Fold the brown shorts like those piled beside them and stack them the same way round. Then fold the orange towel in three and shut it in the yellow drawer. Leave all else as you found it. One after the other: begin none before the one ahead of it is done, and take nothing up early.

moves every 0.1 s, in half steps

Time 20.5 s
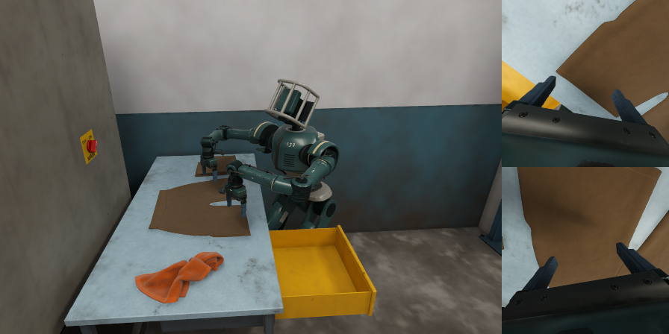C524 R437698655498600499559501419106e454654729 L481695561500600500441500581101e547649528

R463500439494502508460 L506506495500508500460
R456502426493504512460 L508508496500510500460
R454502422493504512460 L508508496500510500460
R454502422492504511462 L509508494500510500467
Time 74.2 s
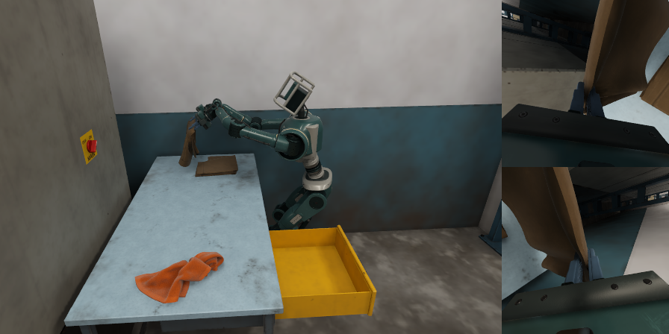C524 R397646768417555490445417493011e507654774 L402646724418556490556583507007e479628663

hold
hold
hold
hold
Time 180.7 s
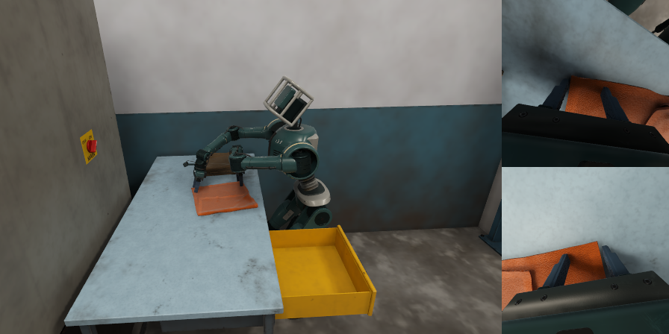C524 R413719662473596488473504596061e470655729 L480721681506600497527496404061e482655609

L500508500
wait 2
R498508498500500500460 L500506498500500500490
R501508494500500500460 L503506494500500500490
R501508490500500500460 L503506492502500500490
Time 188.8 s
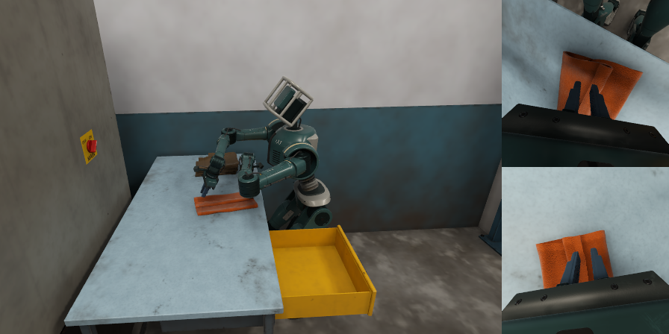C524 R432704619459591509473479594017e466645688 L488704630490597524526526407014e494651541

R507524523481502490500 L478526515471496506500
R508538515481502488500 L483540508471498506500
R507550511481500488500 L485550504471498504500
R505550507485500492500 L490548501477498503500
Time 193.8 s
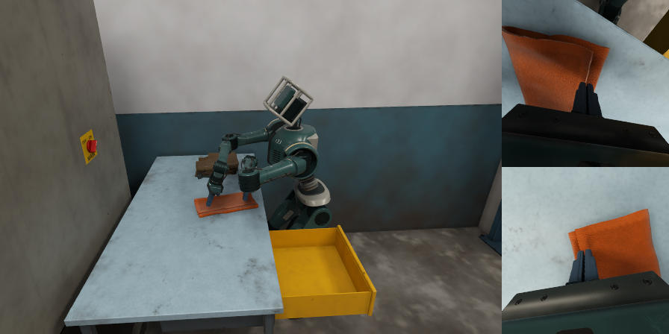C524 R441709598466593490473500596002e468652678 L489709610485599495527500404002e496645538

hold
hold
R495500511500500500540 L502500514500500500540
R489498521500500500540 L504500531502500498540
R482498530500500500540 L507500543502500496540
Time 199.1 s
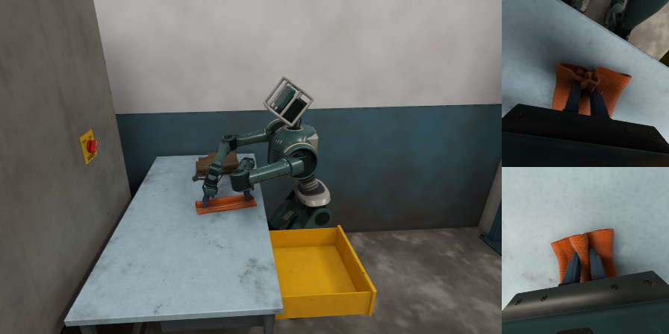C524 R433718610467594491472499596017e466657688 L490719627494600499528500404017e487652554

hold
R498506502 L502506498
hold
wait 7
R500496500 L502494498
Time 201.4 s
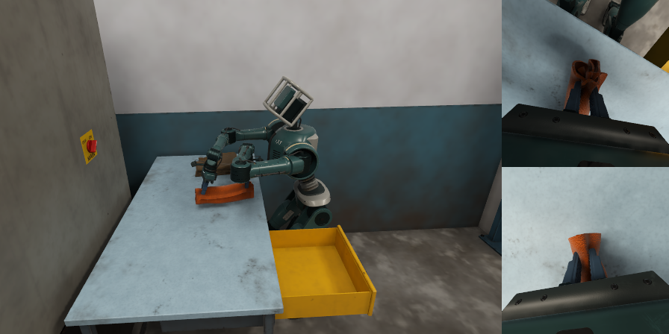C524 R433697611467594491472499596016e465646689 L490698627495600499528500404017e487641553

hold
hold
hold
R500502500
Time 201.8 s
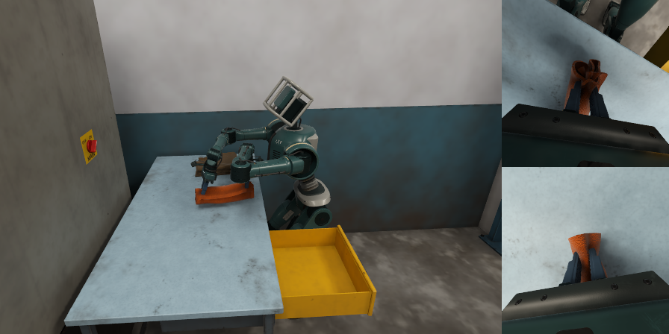C524 R433697611467594491472499596016e465646689 L490698627495600499528500404017e487641553

hold
hold
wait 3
B500500501
B499500506
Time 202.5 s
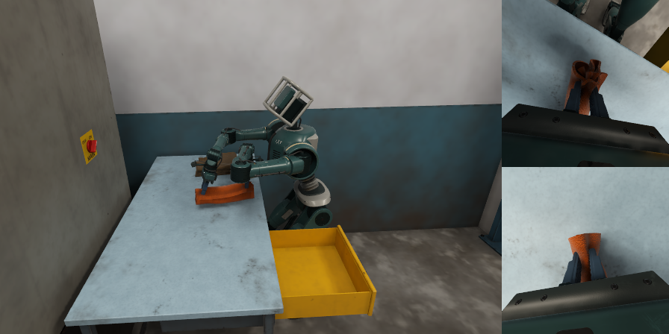C524 R433697610467594491472499596016e465646689 L490698627495600499528500404017e487641553

B498500516
R500500500 B497499528
B496499538
B495499547
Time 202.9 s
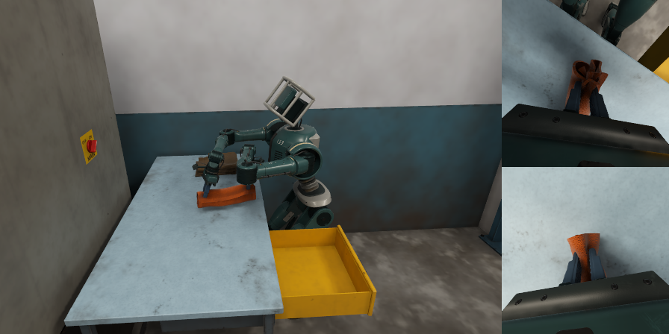C524 R437697601468594489465499594016e463646682 L493698622495600498535500406017e496641548

B494498557
B493498564
B493498570
B492498574
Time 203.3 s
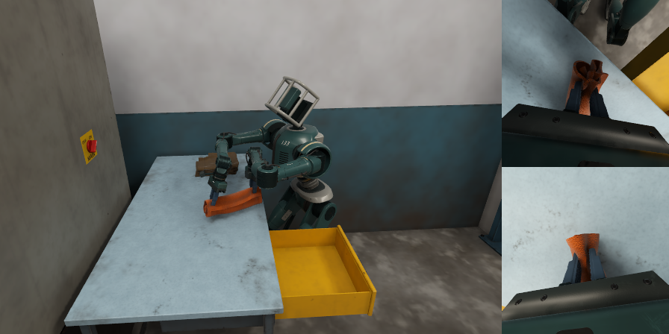C524 R451697580470594483448499586016e461646664 L502698611495600497552500415016e518641538

B492497577
B492497577
B492497578
R500500500 B492498576
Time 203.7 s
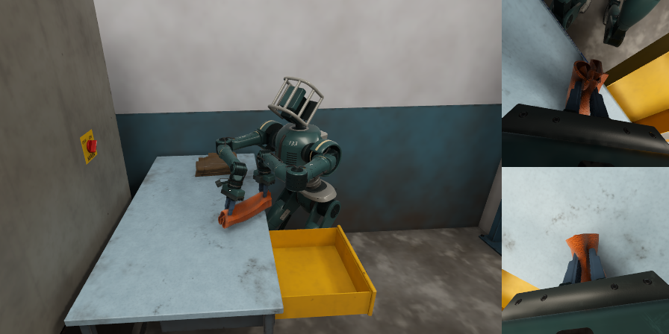C524 R473697557475594476430499571015e463646642 L515698599496600496571500429016e548641533

B492498572
R500500500498498499500 B493498567
B494498560
B495498553
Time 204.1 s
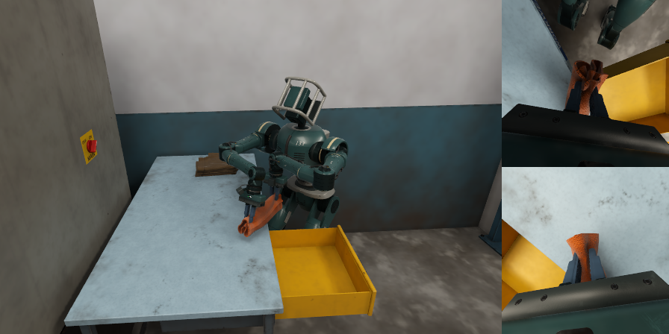C524 R496697542481594471416500555015e468646623 L528698592497600496584500446016e574641534

B495499545
B496499535
B497499524
B499500513
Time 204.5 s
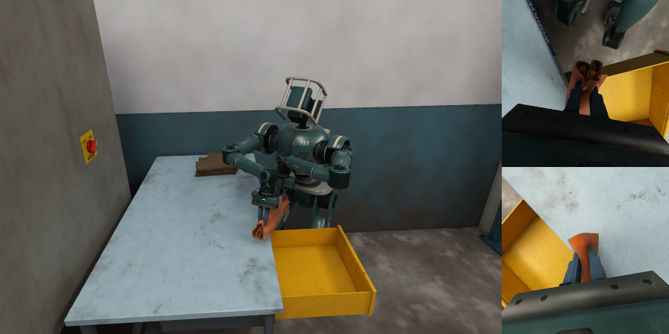C524 R509697537484594469411500545015e473646613 L536698590497600495589501455016e588641537

B500500507
B502501512
B504503525
B506505539
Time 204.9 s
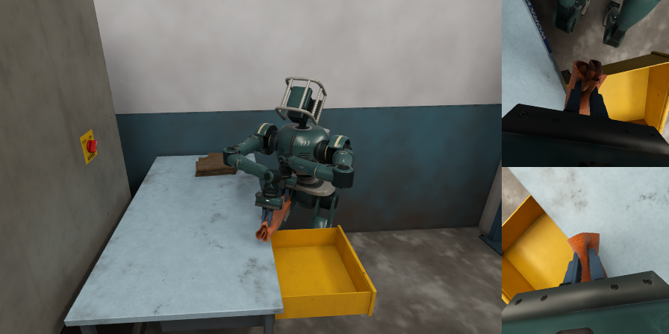C524 R513697534486594469409500542015e475646608 L538698588497600495591500458016e593641537

B507506551
B508506560
B509507568
B510508572
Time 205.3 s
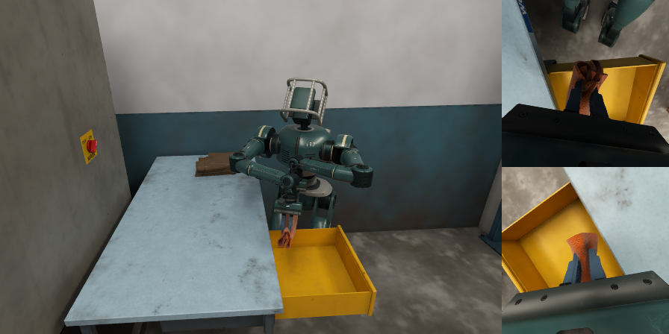C524 R537697520492594467403500524015e485646588 L552698578498600495597500476016e614641538

B511509574
B510508572
B509507567
B508506559
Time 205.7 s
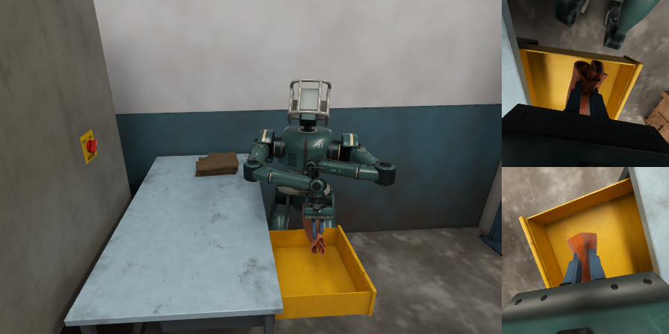C524 R568697511499594466400500502015e502646565 L570698570499600495600500498016e639641545

B507505549
B506504537
B504503524
B501501511
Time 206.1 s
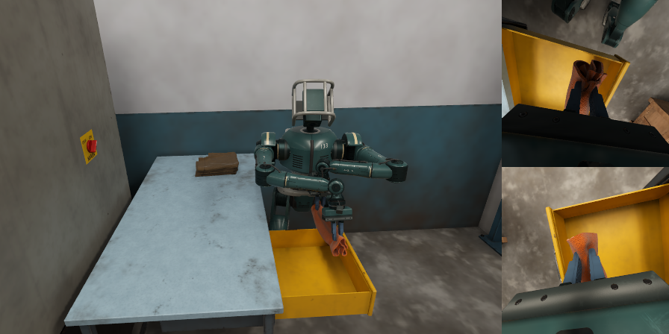C524 R585697508503594466400500491015e514646554 L579698567500600495600501509016e652641550

hold
hold
hold
hold
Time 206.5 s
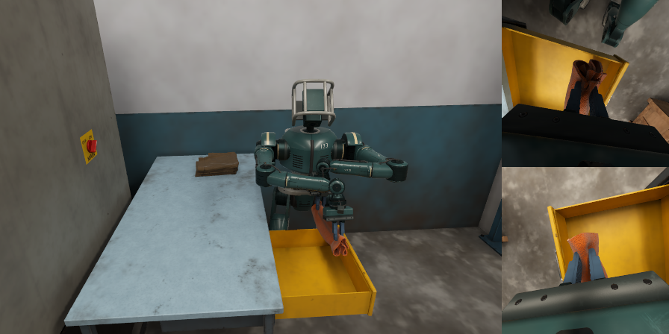C524 R586697508503594466401500490015e514646554 L580698568500600494599500510016e652641551

hold
hold
hold
hold
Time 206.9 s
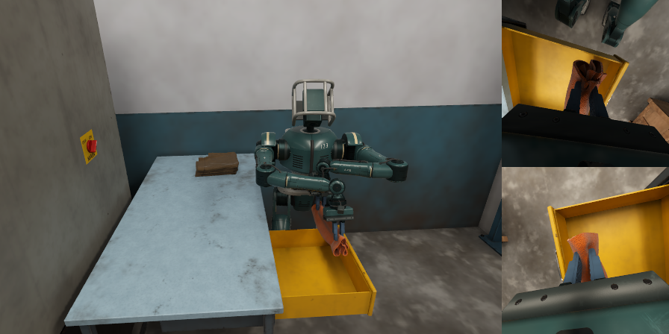C524 R586697508503594466401500490015e514646554 L580698568500600494599500510016e652641551

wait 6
R498500498 L500500498
R493502490 L496502492
R485504479498502500500 L491506480500500500500
R472516460496504498500 L480516459500504500500
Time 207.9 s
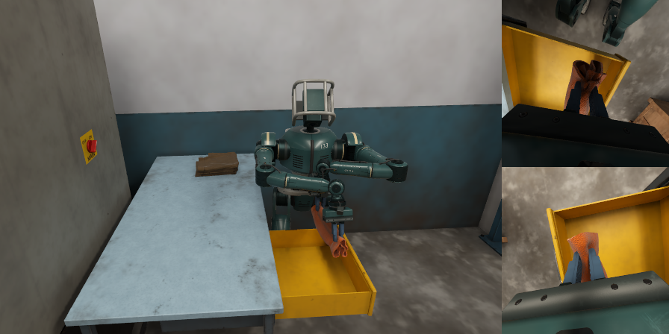C524 R585698507503594466400500490015e513647554 L580699566500600495600500510016e652642551

R459528442496504498500 L471528444500506500500
R459540448496504500500 L471542450500504500500
R470548466496504500500 L476550467500504500500
R479562479 L481564481
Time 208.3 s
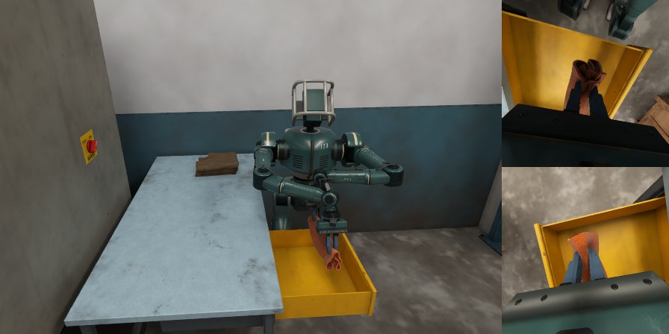C524 R577705497502593463400500494015e511651554 L574706556500600495600500506016e647647550

R483578489 L483576489
R490584493 L488584495
R496584496 L492584498
R498582500 L496582500
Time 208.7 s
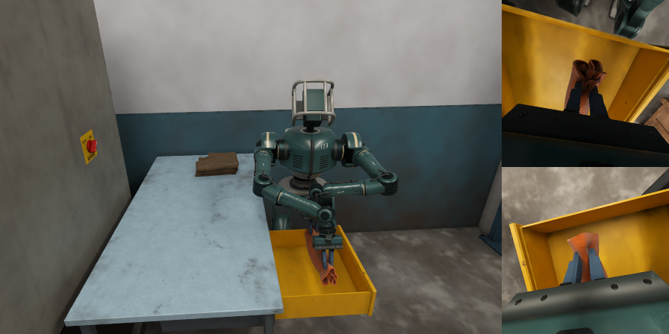C524 R574724494502593463400500494015e511660556 L571725553500600495600500505016e644657550

R498574500 L498574500e490534505
R500566500 L500566502
R500554500 L500556502
R500546502 L498546500
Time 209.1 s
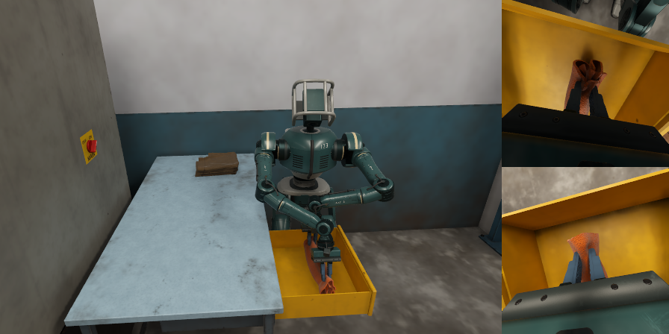C524 R573739494502593463400499494015e514668557 L571740553500600495600500505016e642664551

R496534500500500498500 L496534500
R490526499 L488526501
R482522499 L482522499
R478520499 L480520499
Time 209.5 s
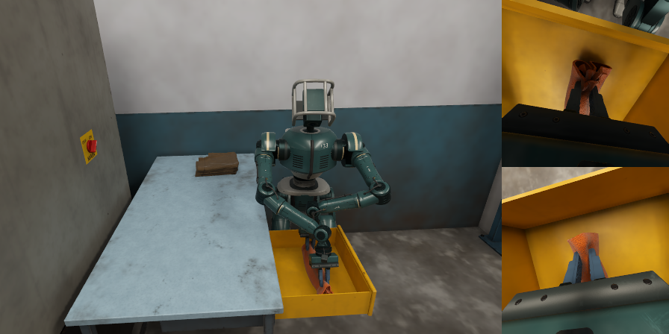C524 R571745494502593463400500494015e514671558 L568747553500600495600500505016e639668552

R480518499 L480518501
R484518499 L484518501
R488518499 L488518501
R492518498 L492518498
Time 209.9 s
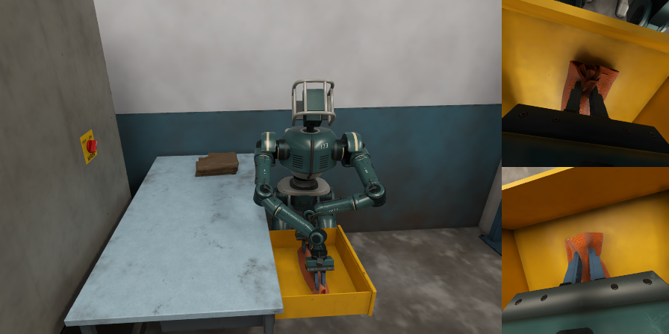C524 R568749494502593463400500494015e512673559 L565751553500600495600500505016e635671552

R496518500 L494516500
R498514500 L498514500
R500510500 L500510500
R500508500 L500506500
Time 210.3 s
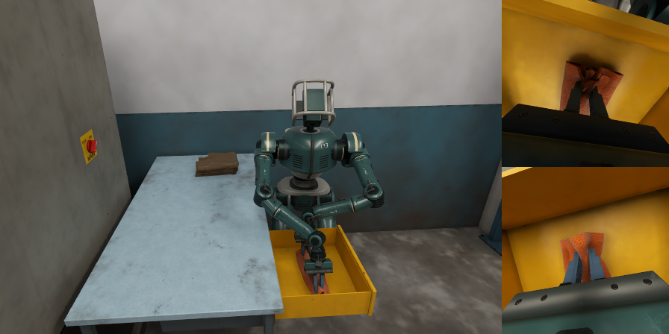C524 R567752493502593462400500495015e512675560 L564754553500600495600500505016e634673553

hold
hold
R500504502500502500540 L500502500500500500540
R500506502500502500540 L500504500500500500540
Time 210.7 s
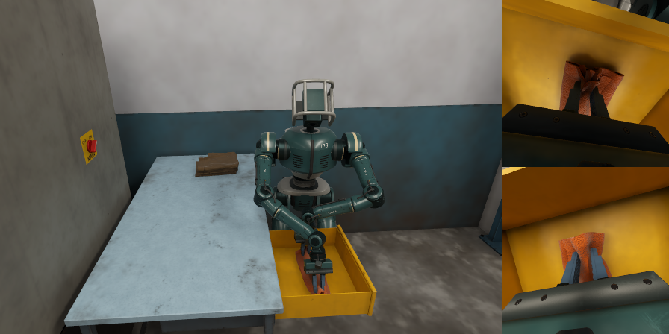C524 R567752494502592462400500495025e512675560 L564754553500600494600500505024e634673553

R500508500502500500540 L498506500500500500540
R500506500502500500540 L498506500500500500540
R500504502500500500540 L498506500500500500540
R498504502500500500535 L498506500500500500536
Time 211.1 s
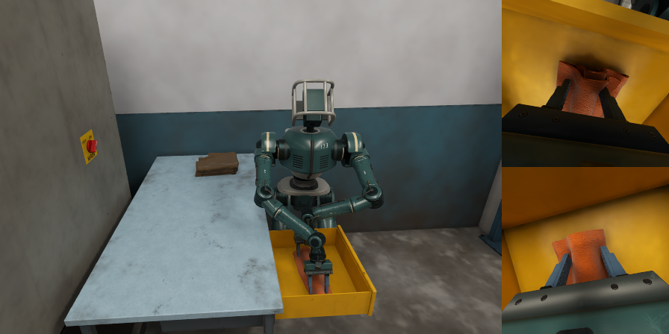C524 R567754494502593463400500495060e513675560 L564755553500600495600500505060e633674553

R498504500
hold
hold
L500502500
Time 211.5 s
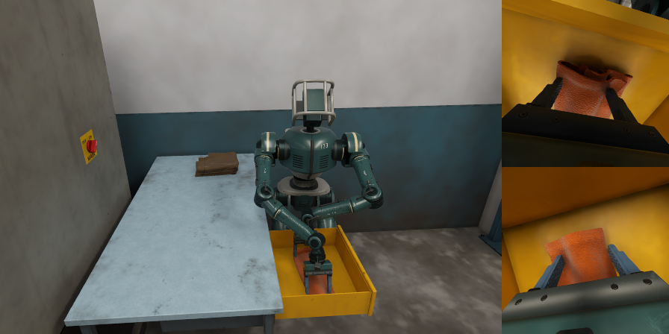C524 R566754494502593463400500495082e513676560 L563756553500600495600500505082e633674553

R500502498 L500504498
hold
R500504500 L500502500
hold
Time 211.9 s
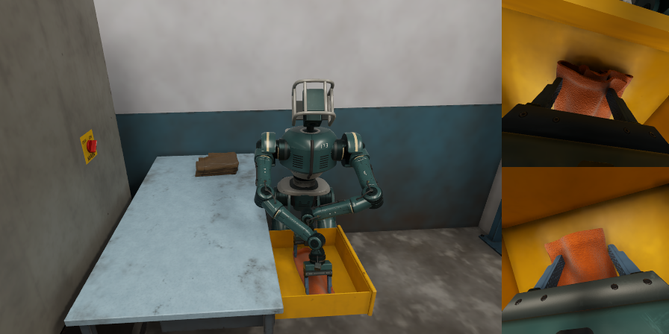C524 R566755494502593463400500495082e513676560 L563756553500600495600500505082e633674553

hold
hold
R500490498 L500490500
R502478498 L502478500
R508476500 L506476500
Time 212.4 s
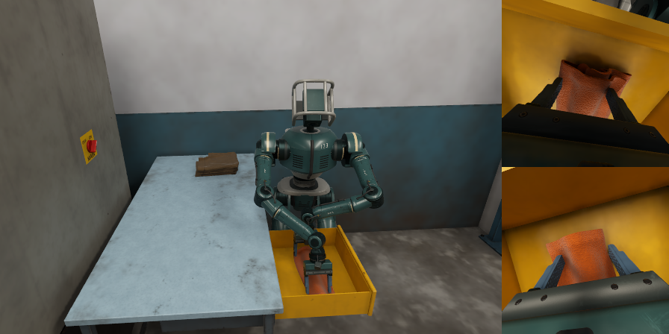C524 R567752493502593463400500495082e512675560 L564754553500600494600500505082e633673553

R514482501 L510482499
R512490501 L508490500
hold
hold
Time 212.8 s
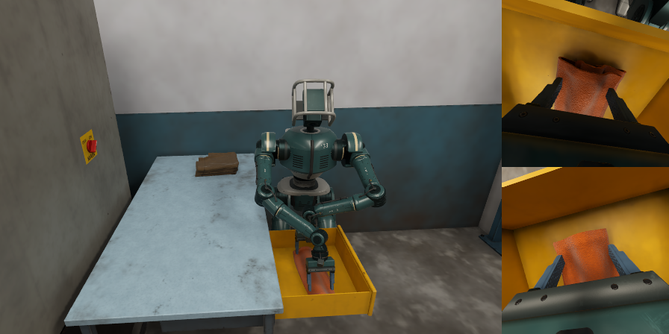C524 R569750494502593463400500495082e513674559 L565751553500600494600500505082e635671552

hold
R506500500500498500478 L502500502500500500486
R510502501 L506502502
R508508502 L506506500
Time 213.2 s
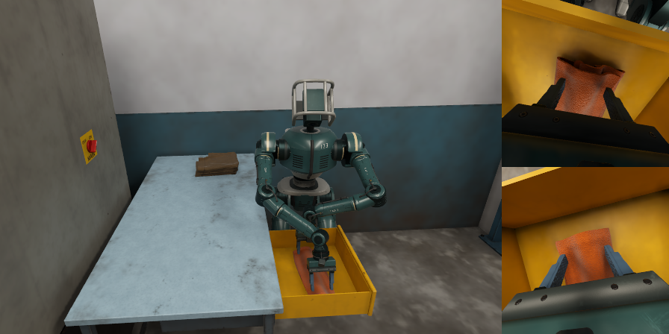C524 R570750494502593463400500494069e514674559 L566751553500600494600500505072e636671552

R502514500 L502512500
R500516500 L500518500
R500516500 L500518500
R500512500 L500512500
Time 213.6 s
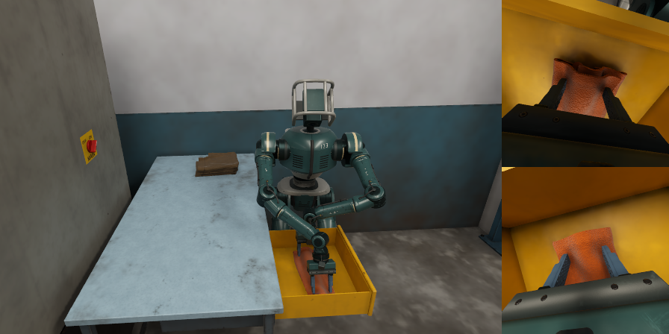C524 R570753494502593463400500494060e516675560 L566755553500600495600500505068e635673553

R502508502 L500506500
R500504500
L500502500
R500502500
hold
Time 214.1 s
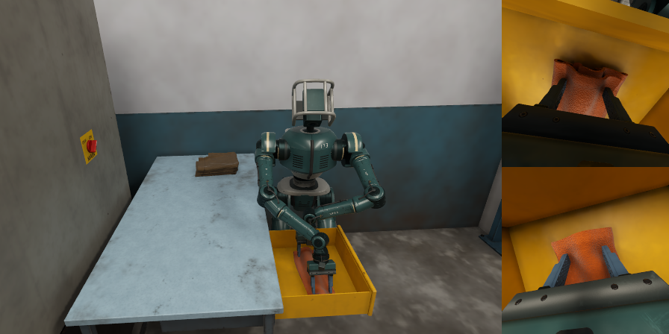C524 R570754494502593463400500494060e516676560 L566755553500600494600500505068e635674553

hold
R500504500 L500504500
R500506500 L500508500
R500506500 L500508500
L500506500
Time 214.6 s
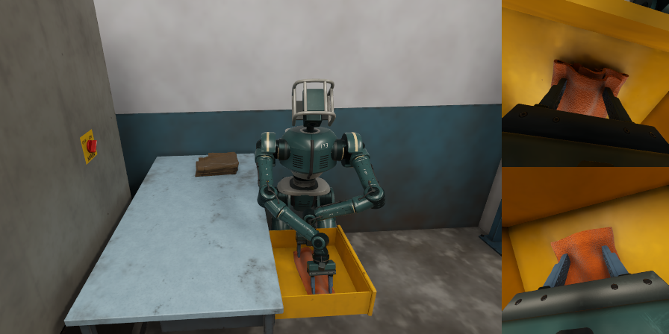C524 R570754494502593463400500494060e516676560 L566756553500600494600500505068e635674553

hold
R500504498
L500504500
R500504500
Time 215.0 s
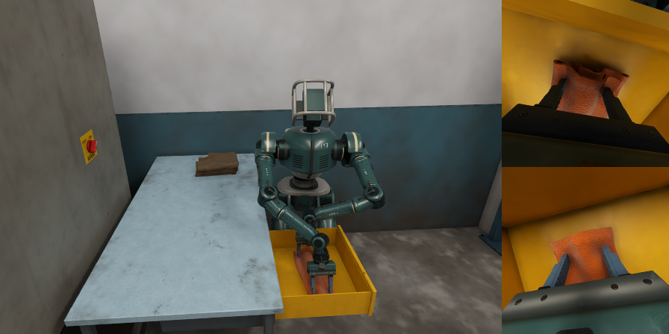C524 R570754494502593463400500494060e517676560 L566757553500600494600500505068e635674553

L500504500
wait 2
R500508500498500506500
R500510500499500512500
R500508500501500510500
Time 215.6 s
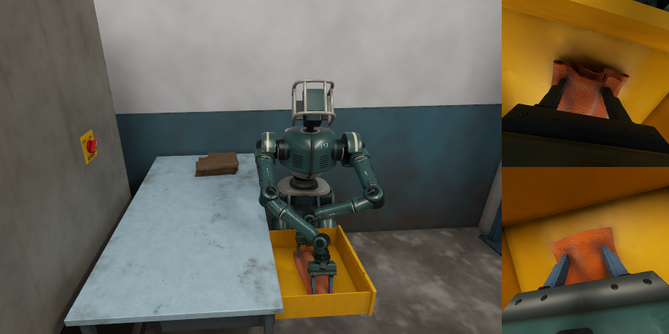C524 R570755494498593462400495495060e519676560 L566757553501600494600500505068e635674553

R500506500
hold
hold
R500506500500500500540 L500504500500500500540
R500506500500500498540
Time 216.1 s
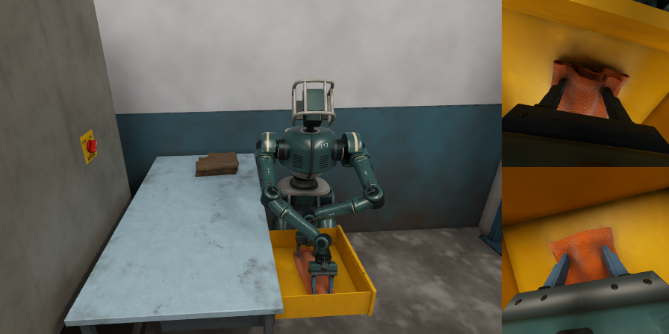C524 R570755494496593462400494495061e520676560 L566757553501600494600500505071e635674553

R500506500500500498540 L500506500
R500506500500500498538
R500506500500500498500
R500506500502500498500
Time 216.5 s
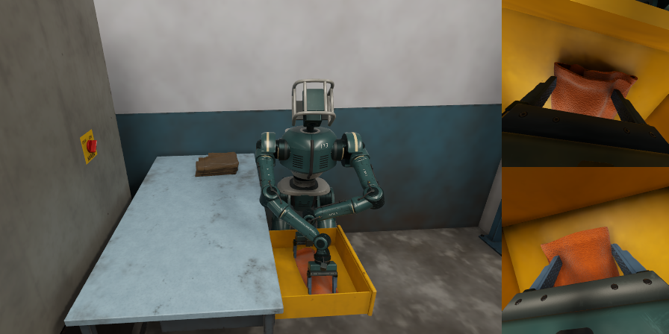C524 R570755493498592462400496495097e519676560 L566757553501600494600499505107e634675553

hold
R500504500500500500500
L502506500
R500506500
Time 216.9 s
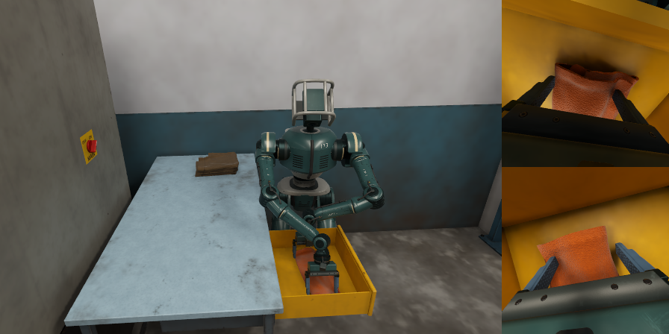C524 R570755493499593462400497495108e519676560 L566757553501600494600499505108e634675553

L502504500
hold
hold
R498490500 L502490500
R498476500 L500474500
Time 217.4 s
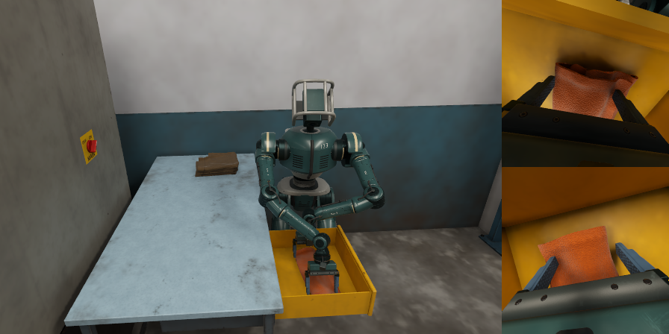C524 R570754493499593462400497495108e518676560 L566755553501600494600499505108e635674553

R496466498 L498464498
R496464500 L496462498
R496476500 L496474498
hold
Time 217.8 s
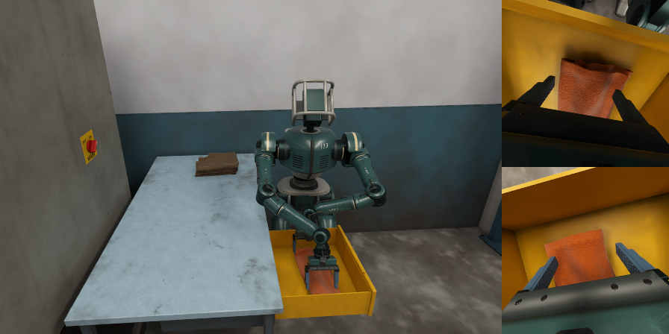C524 R569748493499593462400497495108e515672559 L565749553501600494600500505108e636671552

hold
hold
R500494500502500494460 L496496500502500498460
R500490500501500490460 L494492500502500496460
R498490500500500492460 L492492500502500496460
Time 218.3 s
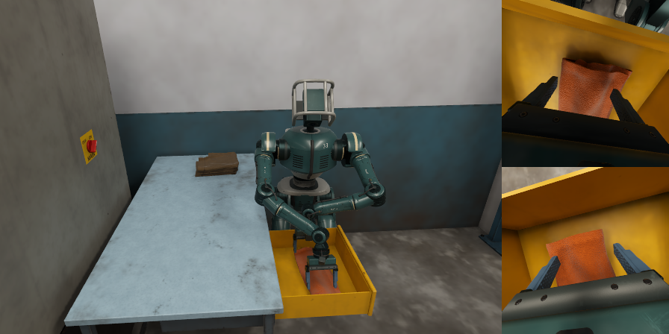C524 R569747493502593463400500495096e513672559 L564748553502600495600498505094e634670552

R498494500500500494460 L492496500502500494460
R496498500500500496460 L494498500500500494460
R494502500502500496460 L494500500500500494460
R496504500502500498460 L494502500500500496460
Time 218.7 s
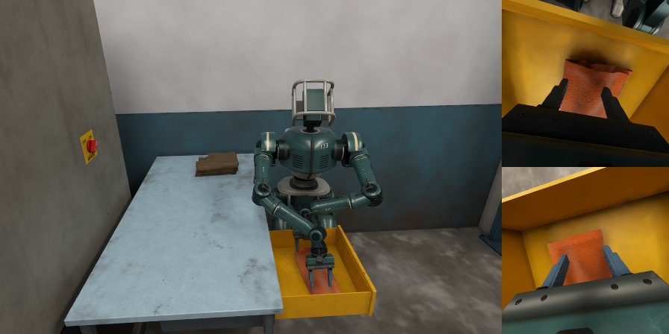C524 R569746494506593463400504495060e510672559 L563748553506600496600494505058e630670552

R498504500500500500460 L494504498500500498460
R500506500500500500461 L496508500500500500463
R500510500 L498510500
R500516500 L500516500
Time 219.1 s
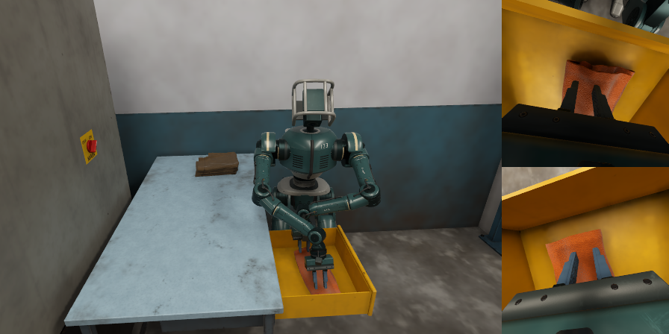C524 R568747493506593463400504495028e510673559 L562749553507600496600493505027e629671552

R500520500 L500520500
R500524500 L500524500
R500524500 L500524500
R500516500 L500516502
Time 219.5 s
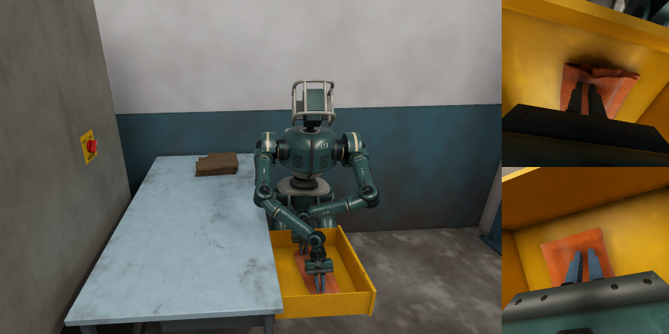C524 R568752493506593463400504495012e512675560 L562754553507600496600493505012e628673553

R498506500 L500506500
hold
hold
R500502500 L500502500
R500508500 L500508500
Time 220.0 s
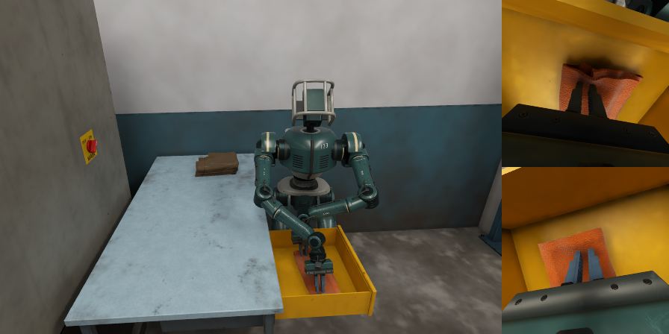C524 R568753494506593463400504495012e512676560 L562755553507600496600493505012e628674553

R500512500 L500514500
L500512500
R500502500
R500502500
R500504498
